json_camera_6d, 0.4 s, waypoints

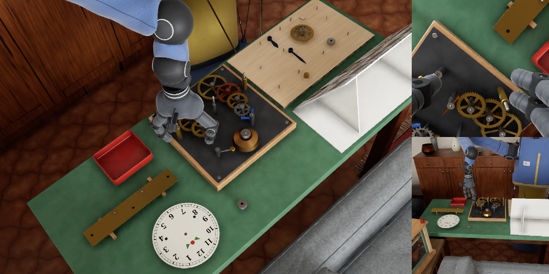R -50 -7 1160, 8 54 84, -97 -15 19, 84, tips 0 -60 177, 15 46 177, -15 49 178. Camera 1929, -10 -53 -84
{"arm": {"position": [-0.050, -0.007, 1.160], "rotation": [-0.231, 0.830, -0.507, -0.969, -0.152, 0.193], "gripper": 0.084, "thumb": [0.000, -0.060, 0.177], "index": [0.015, 0.046, 0.177], "middle": [-0.015, 0.049, 0.178]}}

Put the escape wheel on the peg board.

{"arm": {"position": [0.020, -0.070, 1.173], "rotation": [0.056, 0.844, -0.534, -0.994, 0.099, 0.053], "gripper": 0.053, "thumb": [0.000, -0.043, 0.170], "index": [0.015, 0.027, 0.160], "middle": [-0.015, 0.030, 0.160]}}
